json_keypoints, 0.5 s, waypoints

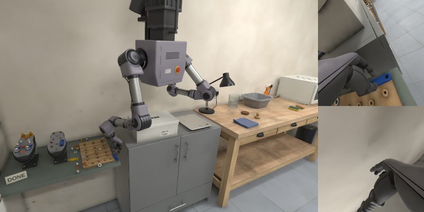R 237 -423 567, 2 -73 68, 82 40 41, 96, tips 15 -12 123, 26 105 124, 5 106 125, -16 106 122, -40 102 103. L 191 251 41, 9 24 -97, 9 97 24, 7, tips 15 -31 124, 22 -62 126, 5 -43 74, -11 -40 66, -27 -38 59. Base. Camera -784 869 813, 63 -69 -34, -73 -68 3
{"right": {"points": [234.4, -335.2, 485.0, 189.2, -446.2, 543.3, 284.2, -399.4, 590.7], "thumb": [15.0, -12.0, 123.1], "index": [25.9, 105.4, 124.4], "middle": [5.0, 106.3, 125.3], "ring": [-16.1, 106.2, 121.7], "little": [-39.7, 102.0, 103.2]}, "left": {"points": [180.5, 222.5, 157.2, 192.1, 263.8, 44.3, 189.8, 237.8, 37.8], "thumb": [15.0, -30.7, 124.2], "index": [21.8, -62.1, 125.6], "middle": [5.0, -43.1, 74.4], "ring": [-11.3, -40.0, 66.1], "little": [-27.1, -37.7, 59.2]}, "base": [0.0, 0.0, 0.000]}

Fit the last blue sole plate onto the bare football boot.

{"right": {"points": [234.6, -335.6, 485.1, 189.4, -446.6, 543.4, 284.3, -399.8, 590.8]}, "left": {"points": [176.6, 226.4, 140.0, 188.1, 267.3, 27.0, 185.8, 241.2, 20.5], "thumb": [15.0, -30.9, 123.9], "index": [21.9, -62.2, 125.6], "middle": [5.0, -43.2, 74.5], "ring": [-11.5, -40.0, 66.2], "little": [-27.3, -37.6, 59.3]}}
